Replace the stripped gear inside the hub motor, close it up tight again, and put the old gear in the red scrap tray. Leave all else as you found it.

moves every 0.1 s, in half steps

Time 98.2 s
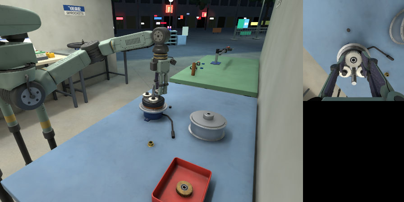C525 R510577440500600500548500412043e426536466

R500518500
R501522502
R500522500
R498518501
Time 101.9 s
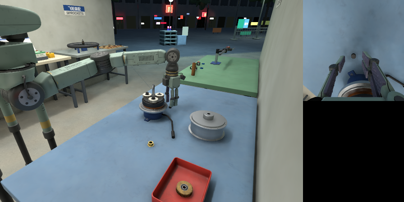C525 R526601456500600500548500412044e436549463

R500526500
R500524500
R500518500
R500510500
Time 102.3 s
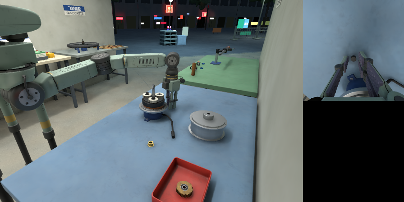C525 R526605456500600500548500412028e436551463

hold
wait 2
R500500500500500500472
hold
hold
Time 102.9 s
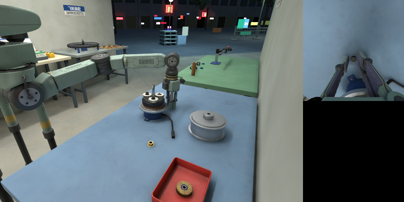C525 R526606456500600500548500412023e436551463

hold
hold
hold
hold
